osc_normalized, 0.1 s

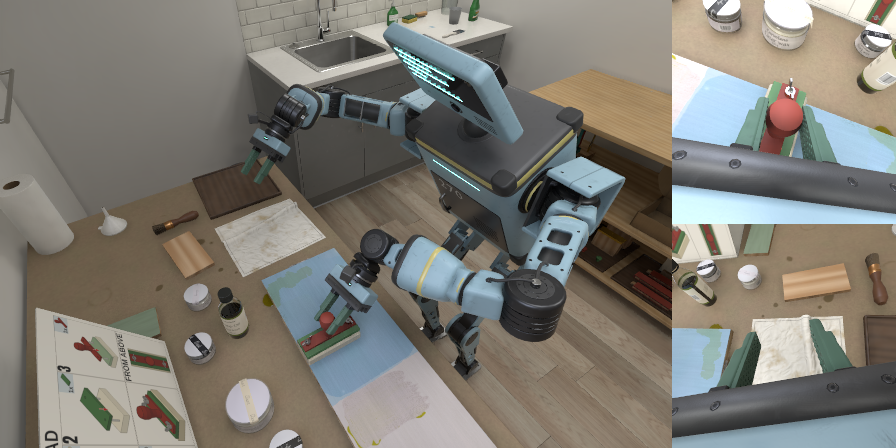R 605 -343 224, 75 15 -64, 20 -98 0, 54. L 643 114 101, 77 9 -64, 13 -99 1, 34. Base. Camera 853 553 845, -36 -64 -68, -85 53 -4

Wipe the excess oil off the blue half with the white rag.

[0.000, 0.000, 0.000, 0.000, 0.000, 0.000, 0.01, -0.002, -0.144, 0.000, 0.000, 0.000, 0.000, 1.00, 0.000, 0.000, 0.000]
